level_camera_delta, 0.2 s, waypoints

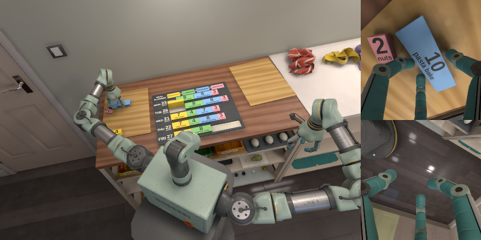R 438 875 498, 0 100 0, 100 0 10, 48, tips 0 -54 147, 18 11 147, -19 10 147. L -492 1011 930, 0 100 0, -6 0 100, 48, tips 0 55 147, 18 -10 147, -18 -10 147. Base. Camera 1041, -8 79 61, 99 10 0

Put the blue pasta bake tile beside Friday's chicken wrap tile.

R500500500500500500501t500500500i500500500m500500500 L500500500500500500483t500492500i492504500m508505500 B500500500
